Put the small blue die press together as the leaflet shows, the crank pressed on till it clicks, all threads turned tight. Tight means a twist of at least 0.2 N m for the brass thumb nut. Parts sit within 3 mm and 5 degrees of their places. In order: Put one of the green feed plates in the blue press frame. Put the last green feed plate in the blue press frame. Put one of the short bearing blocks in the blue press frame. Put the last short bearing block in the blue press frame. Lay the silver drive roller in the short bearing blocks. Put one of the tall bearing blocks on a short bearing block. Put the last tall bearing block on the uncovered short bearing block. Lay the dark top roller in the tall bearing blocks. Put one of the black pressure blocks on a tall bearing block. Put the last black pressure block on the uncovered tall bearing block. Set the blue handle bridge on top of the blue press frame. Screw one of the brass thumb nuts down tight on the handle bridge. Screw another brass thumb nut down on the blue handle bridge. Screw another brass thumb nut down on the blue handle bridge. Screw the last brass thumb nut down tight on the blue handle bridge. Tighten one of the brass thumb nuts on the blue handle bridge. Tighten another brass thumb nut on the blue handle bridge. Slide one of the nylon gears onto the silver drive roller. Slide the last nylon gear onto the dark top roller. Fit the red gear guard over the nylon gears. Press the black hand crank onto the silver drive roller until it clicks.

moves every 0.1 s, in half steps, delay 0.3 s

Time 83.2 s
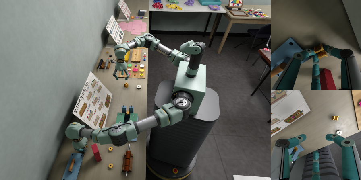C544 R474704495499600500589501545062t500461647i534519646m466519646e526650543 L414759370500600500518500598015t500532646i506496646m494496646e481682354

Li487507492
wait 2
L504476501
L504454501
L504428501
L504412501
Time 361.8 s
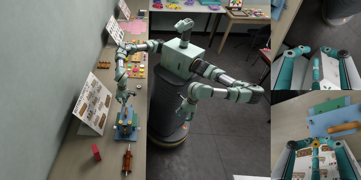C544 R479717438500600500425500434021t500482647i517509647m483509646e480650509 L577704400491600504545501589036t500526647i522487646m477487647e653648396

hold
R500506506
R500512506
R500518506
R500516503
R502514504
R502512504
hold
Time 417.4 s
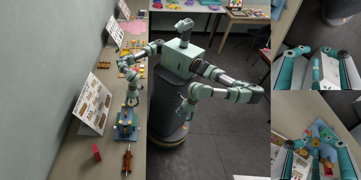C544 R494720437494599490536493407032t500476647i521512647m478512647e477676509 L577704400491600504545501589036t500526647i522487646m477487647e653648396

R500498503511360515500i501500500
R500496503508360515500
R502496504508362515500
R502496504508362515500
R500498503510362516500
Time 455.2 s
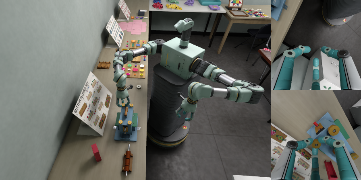C544 R479723438504600492523491403020t500483646i518505645m482508646e474671514 L577704400491600504545501589036t500526647i522487646m477487647e653648396

Rt500497499i502503500m496501500
Rt500495499i504505500m495503500
Rt500494499i503506500m497503500
Rt500495500i502505501
Rt500498501m500502500
hold
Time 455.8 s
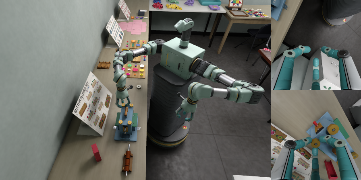C544 R479723438504600491523491403031t500477646i521508646m478510646e474671513 L577705400491600504545501589036t500526647i522487646m477487647e653648396

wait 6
R500488503
R500474503
R502458504
R502446504
R502436504
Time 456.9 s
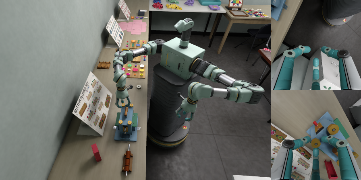C544 R479722438504600491523491403036t500474647i523512647m478512646e474670514 L577705400491600504545501589036t500526647i522487646m477487647e653648396

R500430503i500501500
R500436503
R500450503
R502470504
hold
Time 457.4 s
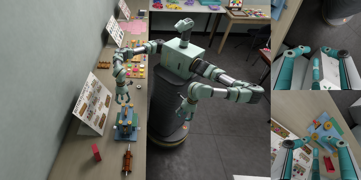C544 R479709438504600491522491403036t500474647i523513647m478512646e475661513 L577704400491600504545501589036t500526647i522487646m477487647e653648396

hold
R500496503
hold
hold
B503502505
B510508518
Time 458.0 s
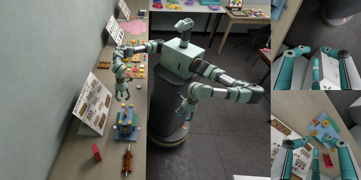C544 R479704438504600491523491403036t500474647i523513647m478512646e475658513 L577705400491600504545501589036t500526647i522487646m477487647e653648396

B519517536
B527524552
B532529560
R507500492 B533529561
B529526554
B521518540
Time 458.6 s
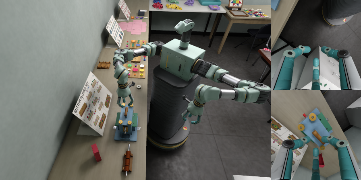C544 R488704414505599491534490406036t500474647i523513647m478512646e478659481 L590704388491600502534501594036t500526647i522487646m477487647e669648391

B510509521
hold
hold
hold
hold
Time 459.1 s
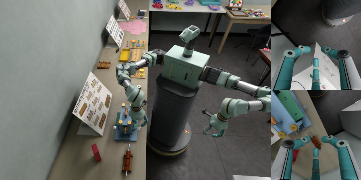C544 R505705383506600493547491412036t500474647i523513647m478512646e481658457 L610705372490600502520500598036t500526647i522487646m477487647e684648389

hold
hold
hold
hold
hold
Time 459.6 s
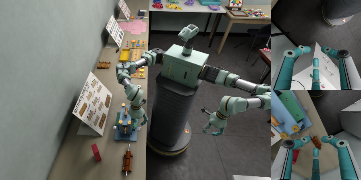C544 R505705384506600493547491412036t500474647i523513647m478512646e482658456 L609705373491600502520500598036t500526647i522487646m477487647e684648389

hold
hold
R499482504500494500500
R496468507500484500500
R490474515501464498500
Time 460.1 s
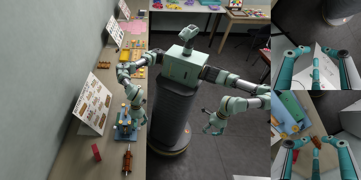C544 R504704385506600493547491412036t500474647i523513647m478512646e482658456 L609704374491600501521501598036t500526647i522487646m477487647e683648389

R485498521503444500500
R481520526506430500500 L499496504
R479526524506424500500
R479526524504424501500
R481526526504422501500
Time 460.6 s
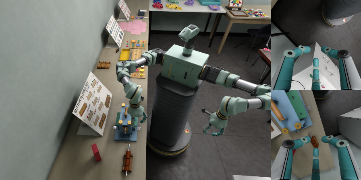C544 R503701386507600495562491422036t500474647i523513647m478512646e482655457 L609704373491600501520501598036t500526647i522487646m477487647e683648389

R481526526504422501500
R481526526504422501500
R481526526503424503500
R482526527503422503500
R482526527502422504500
